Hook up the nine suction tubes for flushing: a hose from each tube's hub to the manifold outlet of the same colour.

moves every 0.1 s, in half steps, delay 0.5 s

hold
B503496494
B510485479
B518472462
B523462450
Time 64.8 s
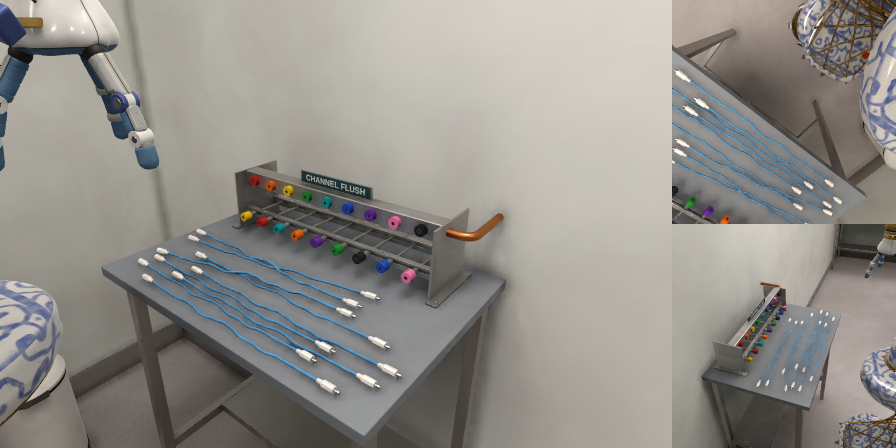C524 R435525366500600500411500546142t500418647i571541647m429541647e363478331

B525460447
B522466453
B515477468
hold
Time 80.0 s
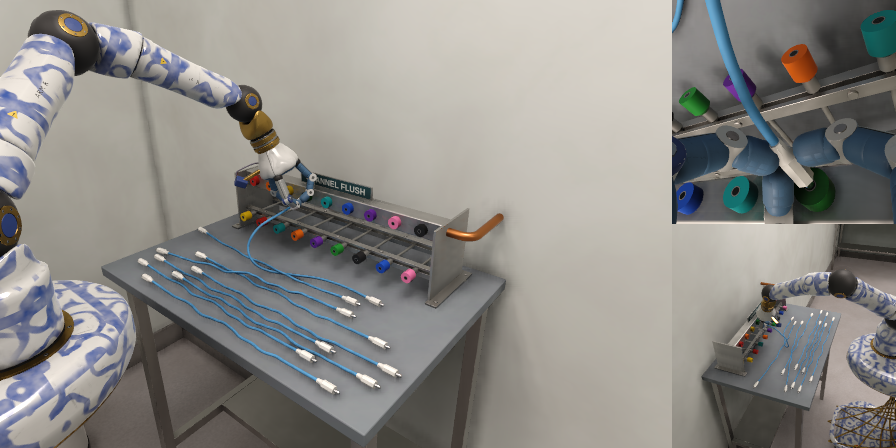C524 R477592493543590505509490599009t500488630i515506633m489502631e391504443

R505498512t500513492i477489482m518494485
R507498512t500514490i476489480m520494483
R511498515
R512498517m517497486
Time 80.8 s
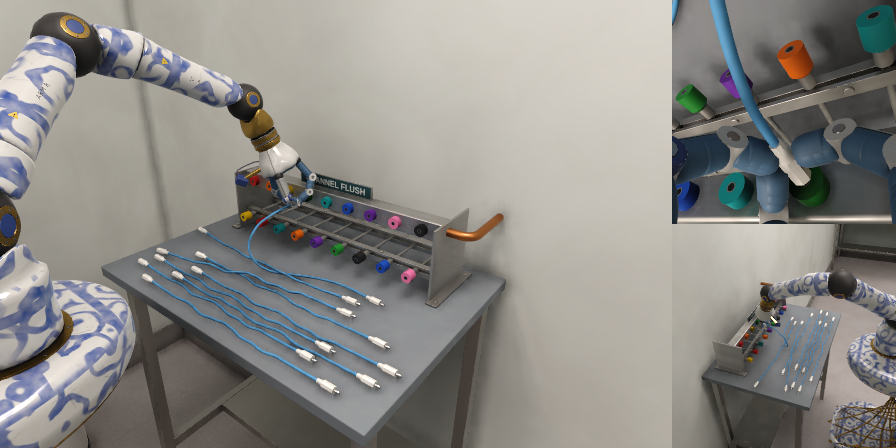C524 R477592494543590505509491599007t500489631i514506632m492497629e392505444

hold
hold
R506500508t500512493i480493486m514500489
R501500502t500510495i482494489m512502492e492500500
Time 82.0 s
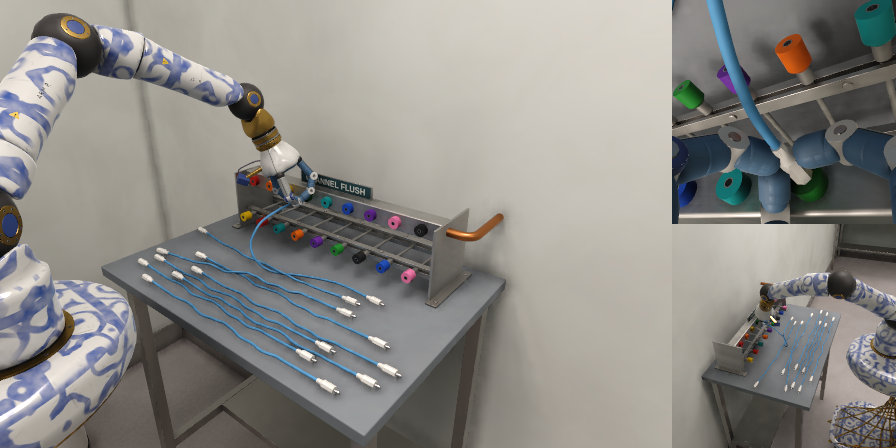C524 R477591495543590506508490599007t500490631i514507633m491499631e392505444

R497500497t500492501i501500498m494507500
R495500495t500486503i507503499m488510502
R495498495t500486503i508504499m488510502
R496496493t500492500m492509501
R492494490t500498499i503502500m496507501
R485484480m500503500
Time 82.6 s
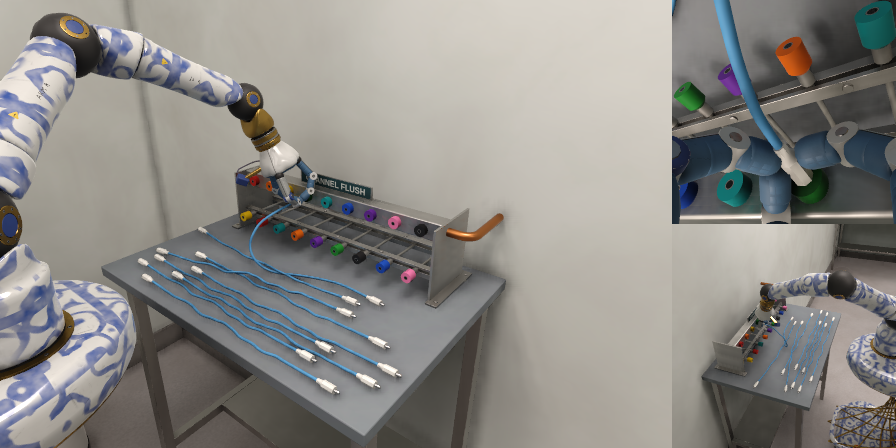C524 R477591495543590505508490599008t500489631i513508633m490500631e391505444

R477474467502504500500m501500500
R478472457504516499500
R483474452504530499500
R493484453506536500500
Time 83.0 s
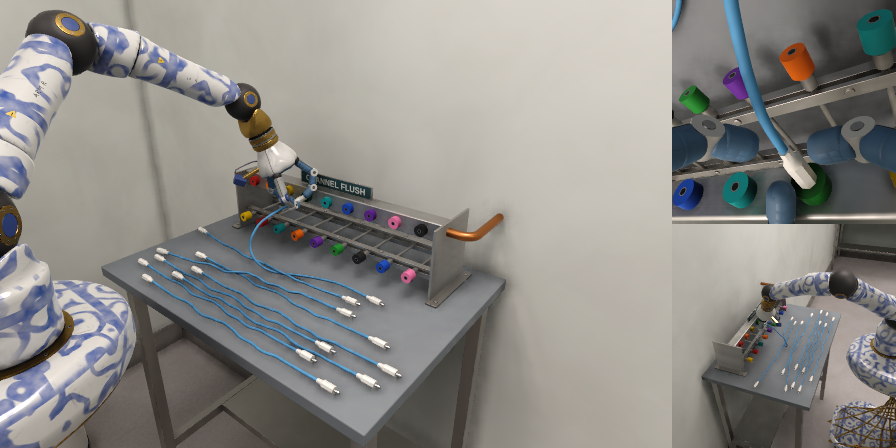C524 R476591493543590505509490599032t500475633i521512632m479511632e390504443

R503494455506536500500
R512504460508536500500
R518510463508538500500e497516514
R521514466508538502500e504522517
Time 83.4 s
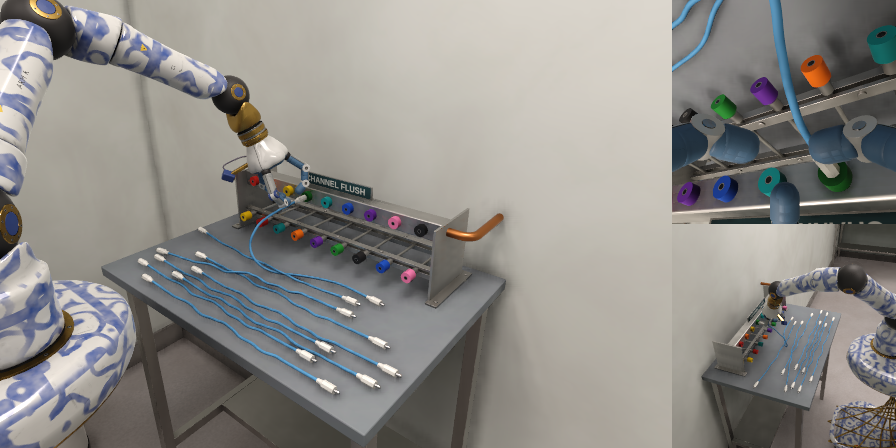C524 R472586486544590504516487598032t500476633i521512632m479513632e385498439

R524516469508536502500
R526516469508536502500
R528516472508536502500
R528520472509536504500
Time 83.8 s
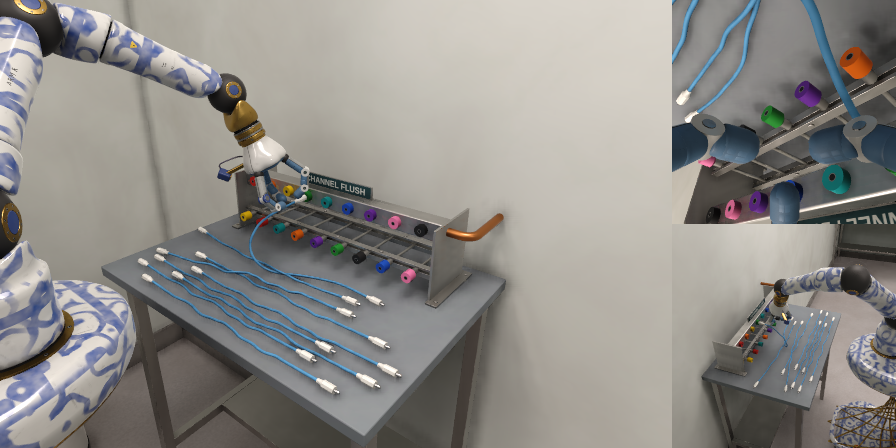C524 R473585476544590498542481589032t500476633i521512632m479512632e382497438

R528520472509536504500
R528518472509536504500
R528518472509534504500
R529520474511534505500
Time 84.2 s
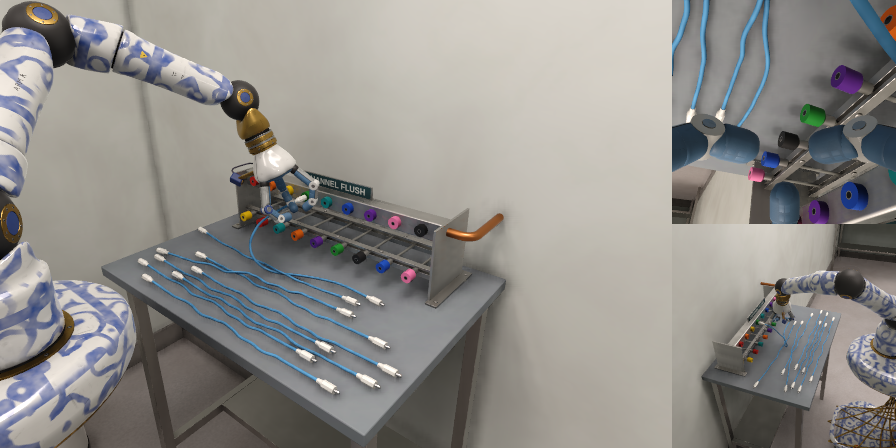C524 R478589469541591492565477572032t500476633i521512632m479512632e384501441

R528520472511536507500
R528518472509536506500e537520509
R528518472511534507500e537520507
R528518472511534507500e543514501
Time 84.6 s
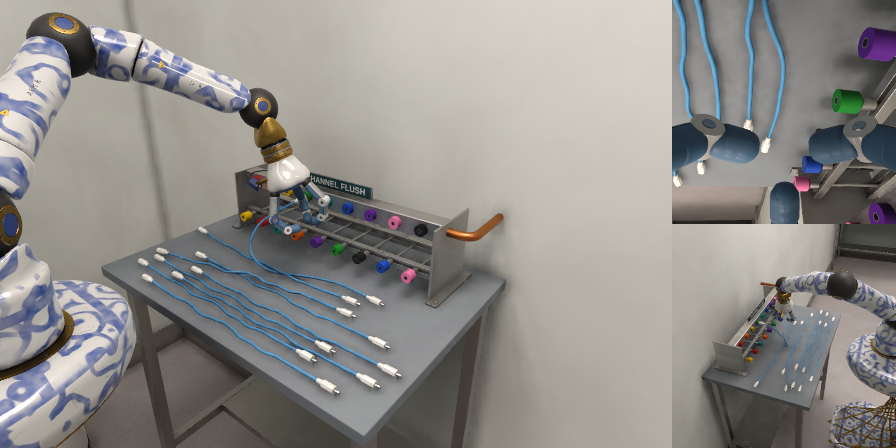C524 R484593463535593488583475550032t500476633i521512632m479512632e390505444

R530518470511534507500e548512498
R530518472510534509500e549514496
R530520472512534509500e551516494
R531520475512534509500e554516491
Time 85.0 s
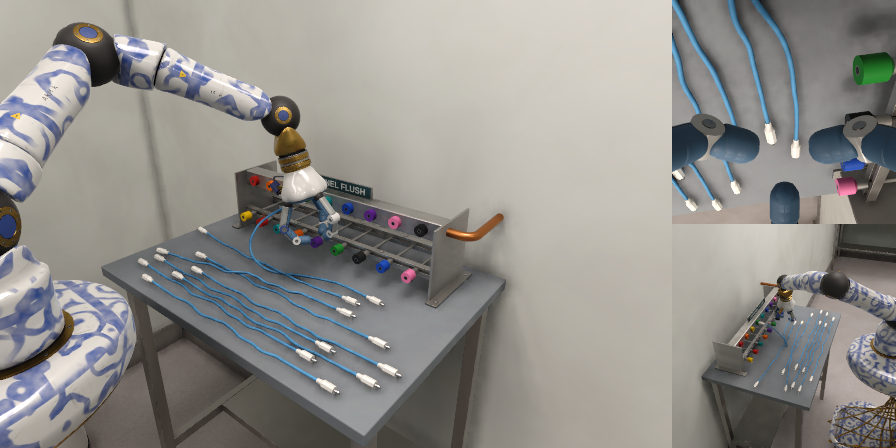C524 R490597457527595486594476524032t500476633i521512632m479512632e398509445

R531520475512534511500e554516489
R531520475512534511500
R533520477512534511500
R538522479512532511500
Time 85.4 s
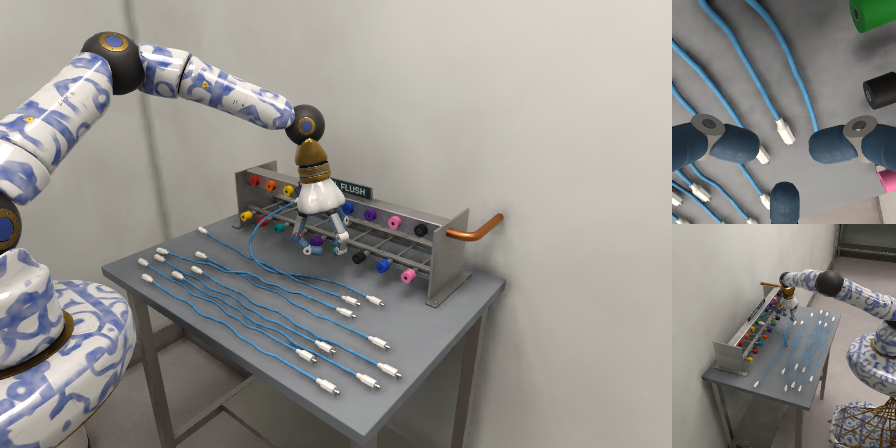C524 R496602451518598488598481497032t500476633i521512632m479512632e408512445

R545524476512530511500
R549528479509520506500
R545526485503510503500
R527516492
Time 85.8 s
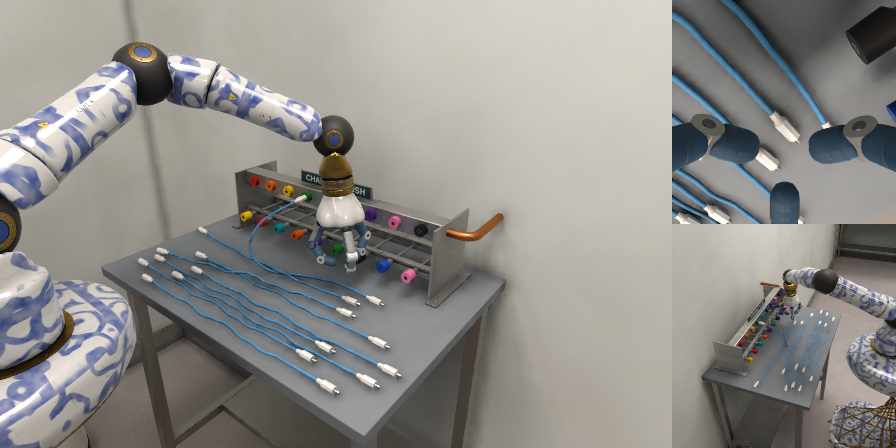C524 R502606446508599493595491471032t500476633i521512632m479512632e420516443

R509506498
hold
hold
R497512497502500500500
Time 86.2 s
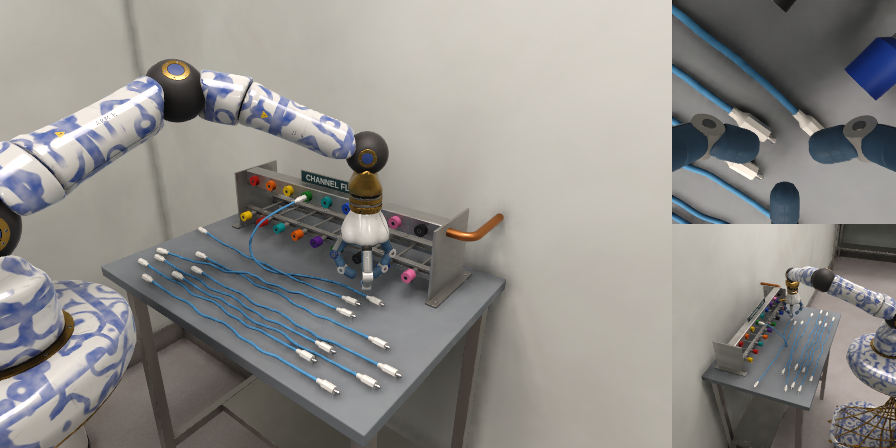C524 R512612441500600499588499453032t500476633i521512632m479512632e434522438

R495528495
R497538495502498499500
R499540498
R498534500
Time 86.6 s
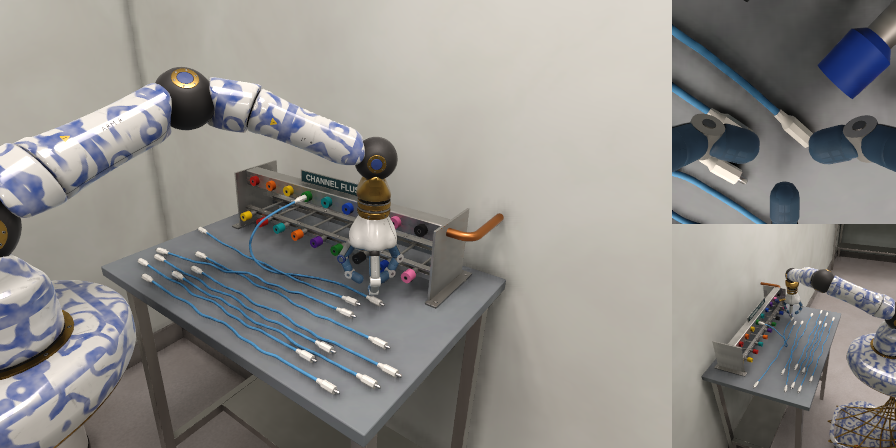C524 R514613441500600499588500452032t500476633i521512632m479512632e438525436

R500524500e501516504
R500512500e499510504
Re500504502
hold
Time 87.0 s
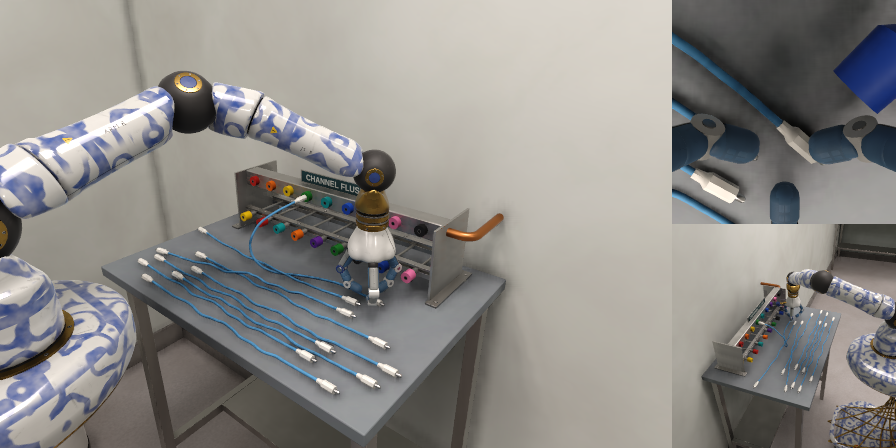C524 R513620440500600500588500453032t500476633i521512632m479512632e438526436

Rt500502501i498499501m501498501
Rt500504501i496498501m503497501
Rt500504500
Rt500504500i496497500m504498500
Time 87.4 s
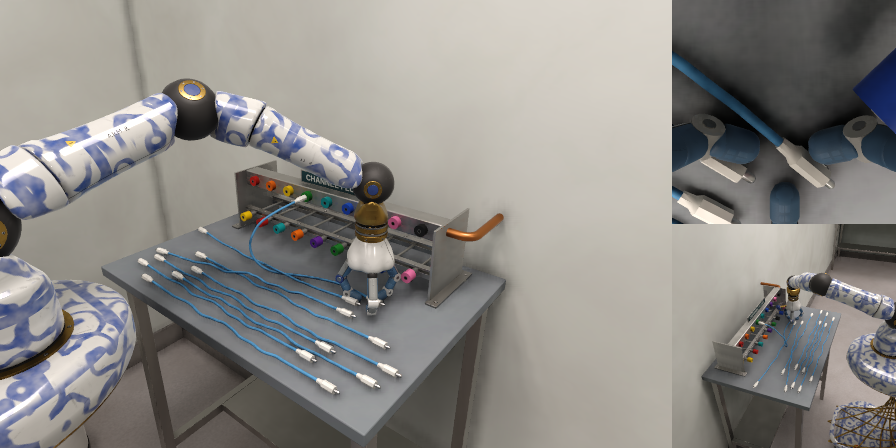C524 R513624440500600500588500453032t500476632i521512632m480512632e439529437

Rt500503500i496497500m504498500
Rt500503500i496497500m504498500
Rt500503500i496498500m504498500
Rt500504500i500500501m504498500
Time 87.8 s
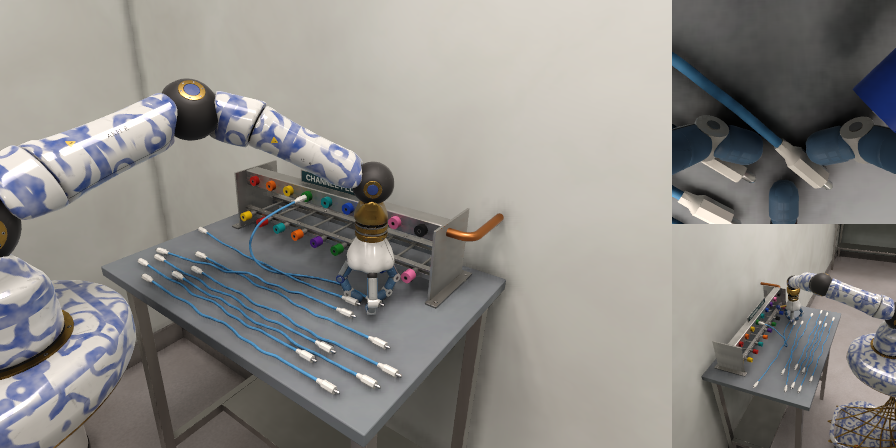C524 R513624440500600500588500453027t500479633i519511633m481511632e439529437

Rt500504500i501500500m500501500
Rt500505500m499501500
Rt500501499i498498499m502499499
Rt500502498i494497497m505497497
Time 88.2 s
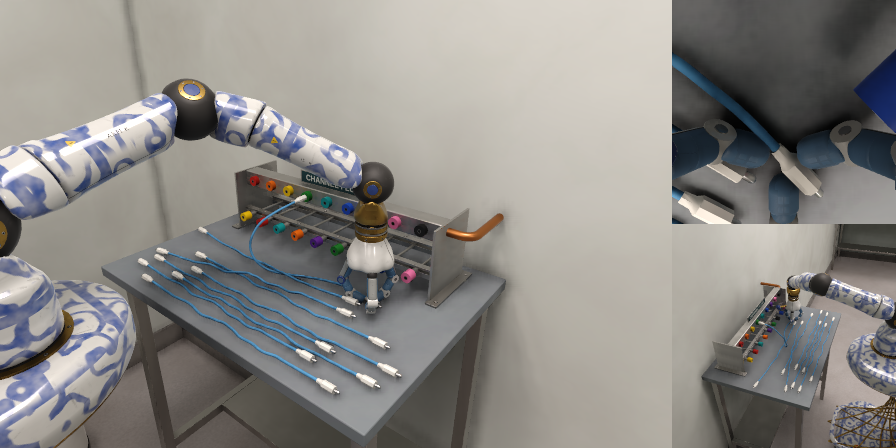C524 R513624440500600501588500453018t500482633i514508632m485508632e439529437

Rt500503497i492495496m508495496
hold
hold
R495482497t500504498i492496496m507498496
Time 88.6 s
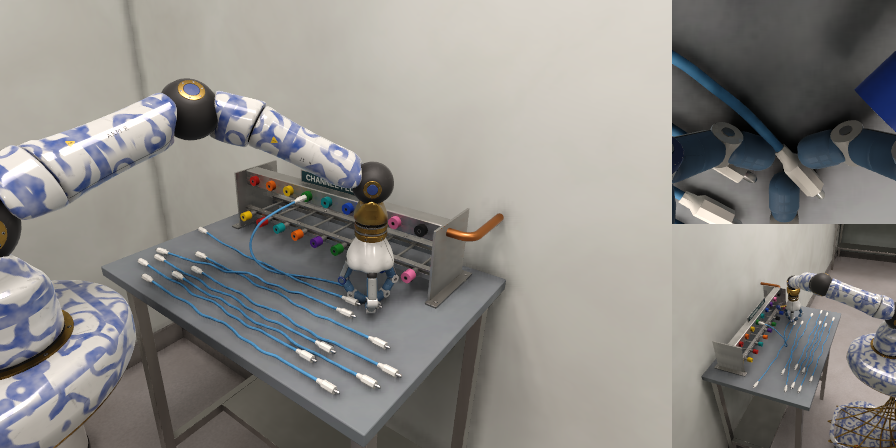C524 R513624440500600501588500453016t500486633i515509632m486508632e439529437

R485462492500496500500m507498496
R475452485500484500500i491496495
R466452481500472500500i491495495
R465458483500464500500t500503498
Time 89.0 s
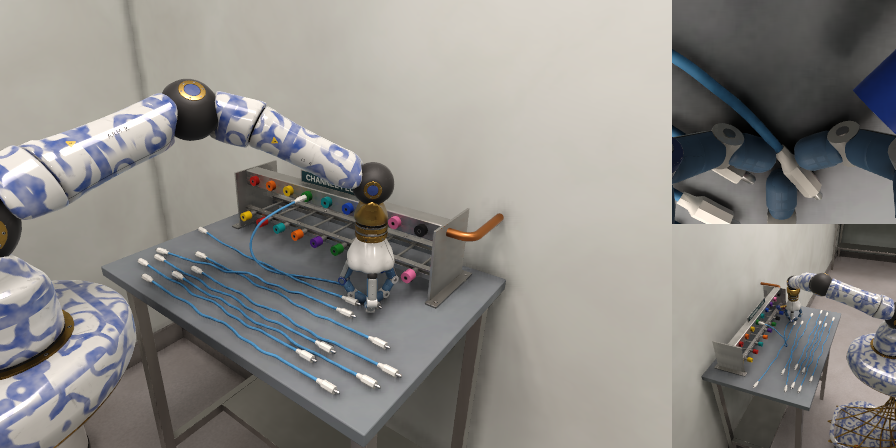C524 R513624440500600500588500453012t500486631i514508632m488505631e439529437

R470462488500462500500m507499497e474460498
R475464494500462500500e476466496
R476462498500462500500e477464492
R477458500500460500500i490495494
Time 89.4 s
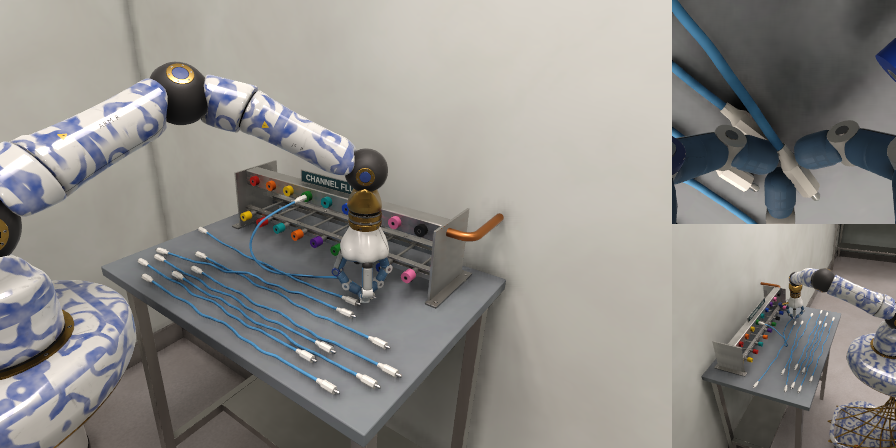C524 R509616438501600501592500460010t500488631i514507632m489504631e435523437

R481458503500460502500m507499496
R482458506500462502500
R483458508500462500500
R483458510500462500500
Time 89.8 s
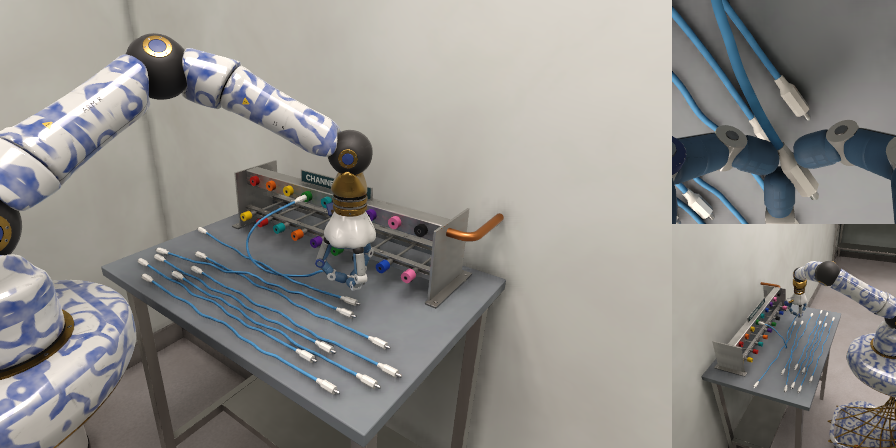C524 R503608436501600502599499488010t500488631i514507633m489503631e429513436

R483460512500462500500
R482464516500462500500t500503499e477476492
R477470519500462500500
R472490522498462500500
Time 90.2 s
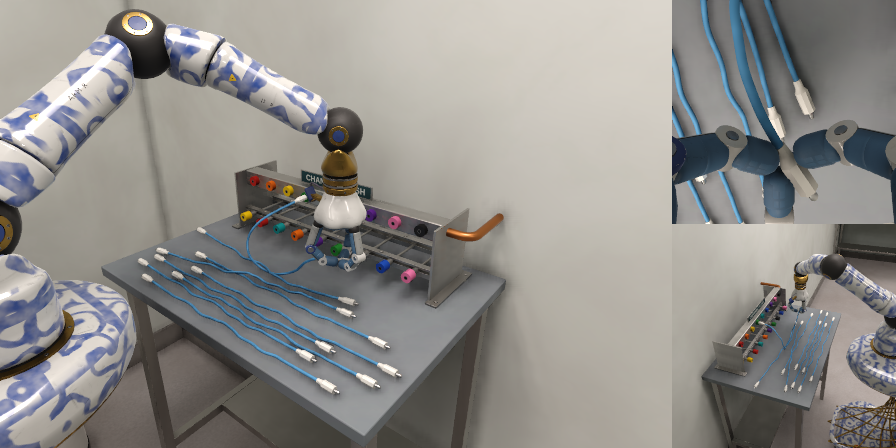C524 R499599437501600502598499518010t500488631i514507633m489503631e425504433

R472512522500462498500t500503498m508499496
R474528520500462498500
R479536517500462500500
R484540515500462500500
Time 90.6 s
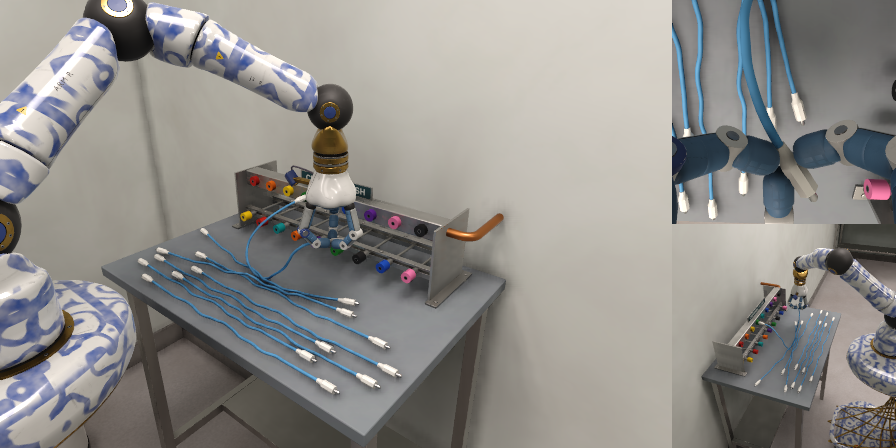C524 R494591440501600502589498545009t500489631i514507633m489503631e420498430

R488540516500462500500
R489538520500462498500e504514509
R492538523500462498500e505516512
R495536528500462498500e510518511
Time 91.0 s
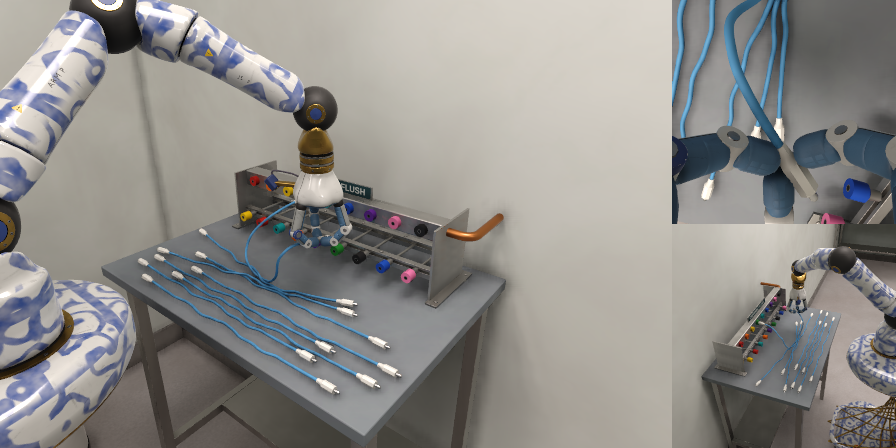C524 R489594444501600502572498569009t500489631i514507633m489503631e416495430

R500532531500464498500
R507532539500464498500
R515530545500466498500
R519524546500478500500
